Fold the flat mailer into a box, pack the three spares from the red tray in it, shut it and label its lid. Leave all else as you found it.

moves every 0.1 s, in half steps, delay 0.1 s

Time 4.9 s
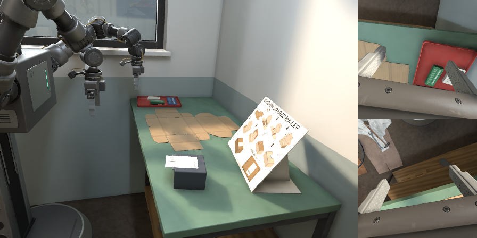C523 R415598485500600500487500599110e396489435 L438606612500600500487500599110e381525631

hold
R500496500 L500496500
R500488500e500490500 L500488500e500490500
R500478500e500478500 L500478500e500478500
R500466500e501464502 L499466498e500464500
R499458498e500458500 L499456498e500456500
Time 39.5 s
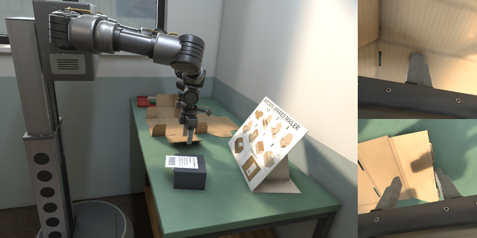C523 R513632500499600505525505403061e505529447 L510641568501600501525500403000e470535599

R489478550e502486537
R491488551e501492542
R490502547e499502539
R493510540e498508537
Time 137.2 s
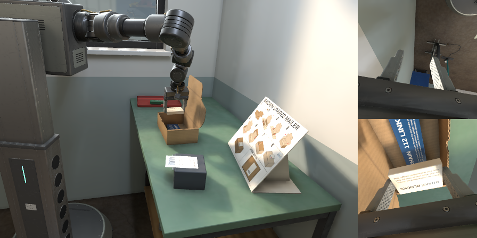C523 R498613534495596527403502474085e494512465 L335576594458591503510508401050e317474601

R503500493500500500497
R501500502499500498497
R498500501499500498497
R497500499500500500497
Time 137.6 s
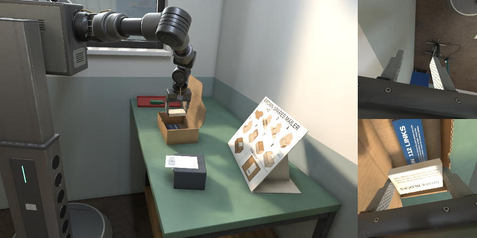C523 R500613531495596527404503474085e492511462 L335576595458591503510508401050e317474601

R499504498500500500497
R503530501500500500497
R504558502500500500497
R507574503e516544518
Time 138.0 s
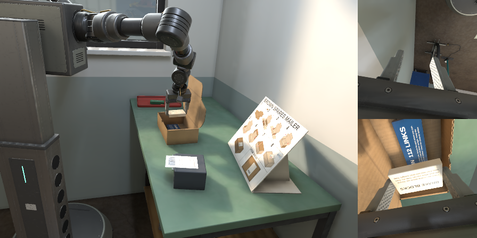C523 R499616531495596527404503473085e492512463 L335576594458591503510508401050e317474601

R506574501
R502566499
R499550498
R499532498500500500497
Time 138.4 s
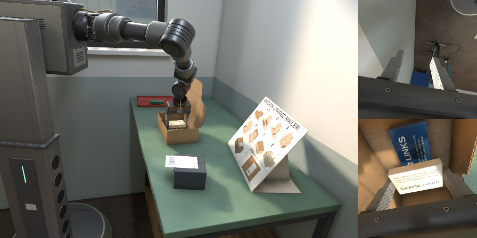C523 R501632531495596527404502473085e496522468 L336576594458591503510508401050e317474601

R498522501500500500497
hold
R500504500500500500506
R499500498
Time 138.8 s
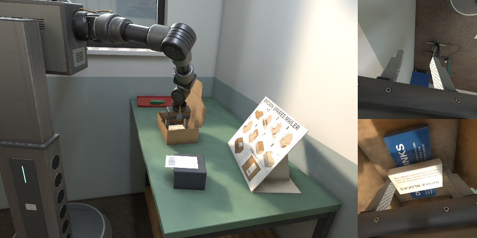C523 R500636531495596527404502473085e497523470 L335576594458591503510508401050e317474601

hold
hold
hold
hold
R498464501
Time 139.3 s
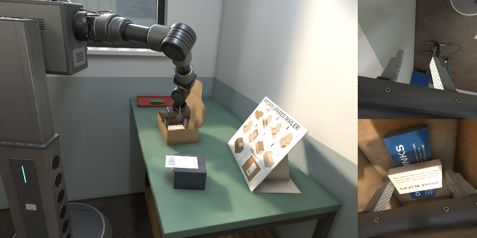C523 R500636531495596527404502473091e497523469 L335576594458591503510508401050e317474601

R497426502e486462471
R494398506e481448467 Le499500498
R488394518500498500500e486446478
R477416549498486497500e510464520
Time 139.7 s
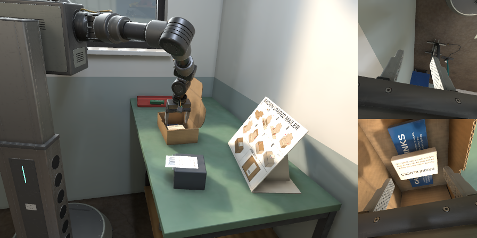C523 R500624531495596527404502473091e494517465 L335576595458591503510508401050e317474601

R464448581495472496500
R457480602494466494500
R457496609494466494500
R455502610494466494500
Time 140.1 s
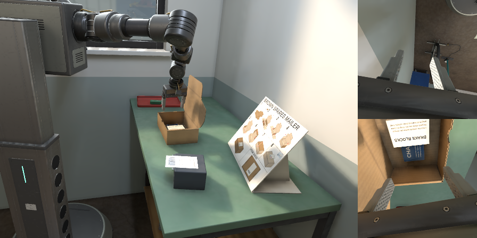C523 R494612545494597524409504459091e500513475 L335576594458591503510508401050e317474601

R451502608497466495500
R452502605497466495500
R453502607497466495497
R458502611495466496500
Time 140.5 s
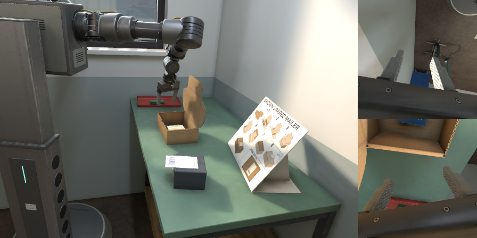C523 R485612566492598519421506439091e508517501 L335576594458591503510508401050e317474601

R463504612495466496500
R470504615496464498497
R475504612496466498500e482518626
R479502614496466498497e474512624
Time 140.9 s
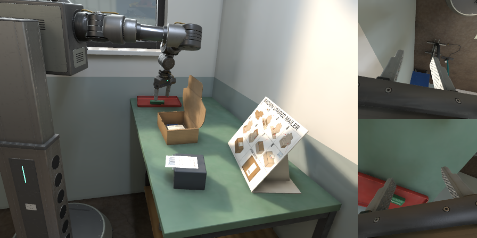C523 R477613589490599514438505421085e509523528 L335576595458591503510508401050e317474601

R480502616498466497500e465508623
R480504616498466497497e458506618
R481504615497466499500
R482506612497466499497
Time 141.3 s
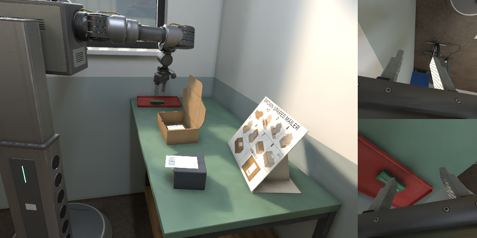C523 R473614612489599509459503409079e502525553 L335576594458591503510508401050e317474601

R482508612497466499500
R483526602497464499497
R485546586498462501500
R491568551500466500497
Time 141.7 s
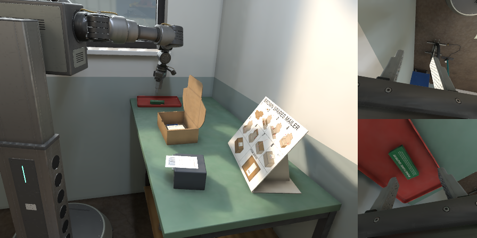C523 R469616634487599503482501402073e488527576 L335576594458591503510508401050e317474601

R499572520500474500500
R503550501500484500497
R504520495
R501502497502500499497
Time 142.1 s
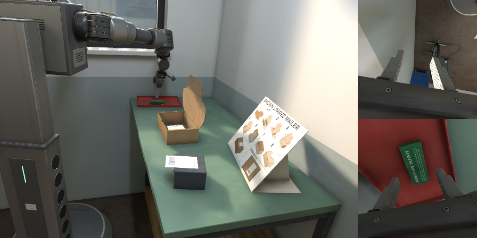C523 R468629641486599499502499400067e478534586 L335576595458591503510508401050e317474601

hold
R498500501500500500496
R500500500500500500500
R500510500500500500497
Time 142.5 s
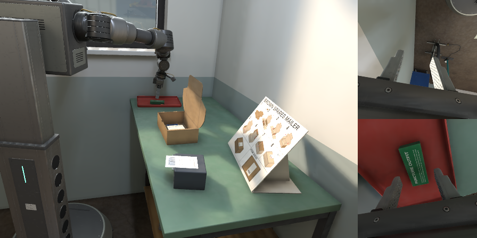C523 R468629641486599500502500400060e478534585 L335576594458591503510508401050e317474601

R499530503500498500500
R499544503500496500500
R499544503
R501534502
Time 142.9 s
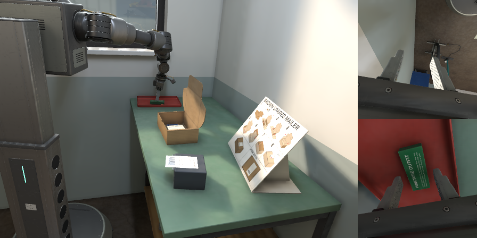C523 R468634641486599499503500400057e476537587 L335576594458591503510508401050e317474601

R500522500
R500512500500500500497
hold
hold
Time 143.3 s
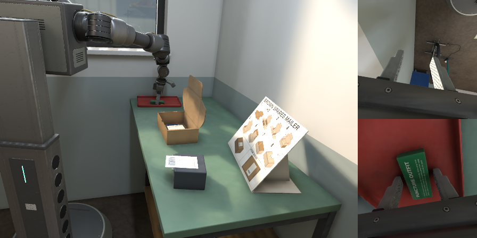C523 R468639641486599499504500400057e473541588 L335576594458591503510508401050e317474601

hold
R500500500500500500497
hold
R499500498500500500497
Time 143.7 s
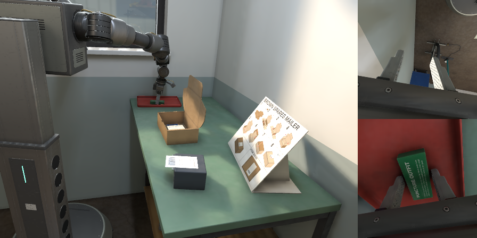C523 R468639641486599499504500400051e473541588 L335576595458591503510508401050e317474601

hold
R500498500500500500497
hold
R500500500500500500497
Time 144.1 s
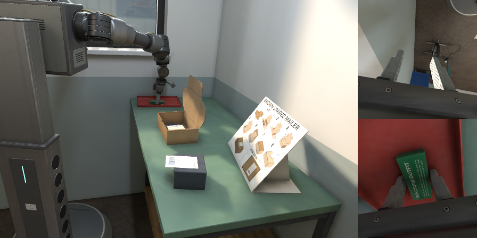C523 R468640641486599499504500400045e473541588 L335576594458591503510508401050e317474601

hold
R499500498500500500497
hold
R500498500500500500497
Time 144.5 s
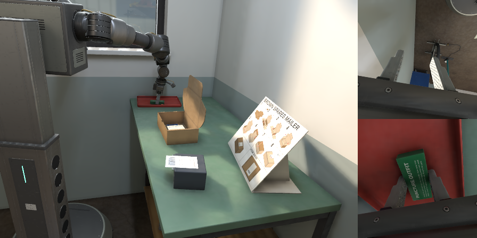C523 R468640641486599499504500400040e473541588 L335576595458591503510508401050e317474601

hold
R500500500500500500497
R500500500500500500497
R500500500500500500497
R500498500500500500497
R500498500500500500497
R500498500500500500497
R499500498502500499497
R499480498501506497497
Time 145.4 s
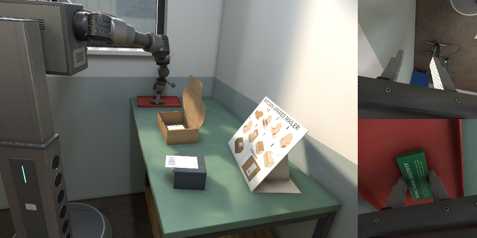C523 R468639641485599499504500400039e473541588 L335576595458591503510508401050e317474601

R500446500499516498497e524462489
R502412496499526498497
R504396483501532497497
R506402458499538496497
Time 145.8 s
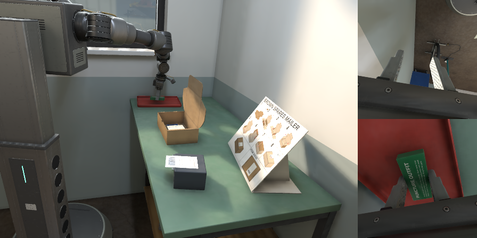C523 R468630641487599500494500400039e478535586 L335576595458591503510508401050e317474601

R511426426499538496497
R517456401499538498497
R520478387499534498497
R519490383500534500497e563490395
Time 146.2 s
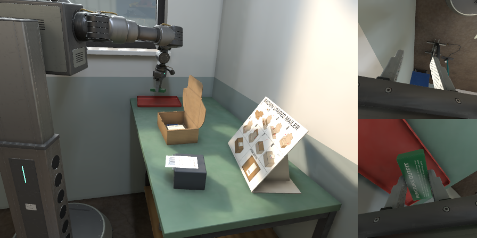C523 R470615629491599504469501405039e492527571 L335576595458591503510508401050e317474601

R519494383500532500497e555488393
R519494383500532500497e546490391
R517494384500532500497e539488391
R519496385500532500497
